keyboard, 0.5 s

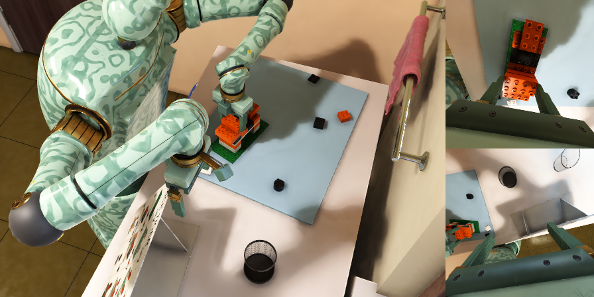R -82 816 480, 0 100 0, -38 0 -92, 110. L 4 1064 852, 0 100 1, 78 0 -63, 62. Base. Camera 1868, -2 82 58, 100 2 0

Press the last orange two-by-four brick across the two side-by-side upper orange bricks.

L> f10 x10
